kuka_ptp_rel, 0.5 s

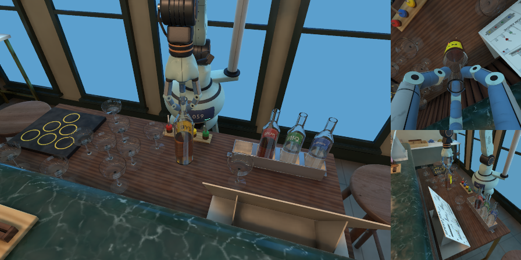R joints 18 9 88 2 74 -11, 447 -146 339, 1 -2 -100, 99 -14 2, 19, tips 0 -18 146, 15 9 146, -15 9 146. Torso joints 273. Base. Camera 1004 -227 714, -75 16 -64, 21 98 -1

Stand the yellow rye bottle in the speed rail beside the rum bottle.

PTP_REL {A1 -16.03, A2 -9.97, A3 9.25, A4 -2.37, A5 0.77, A6 13.34}
GRIP(19.6)
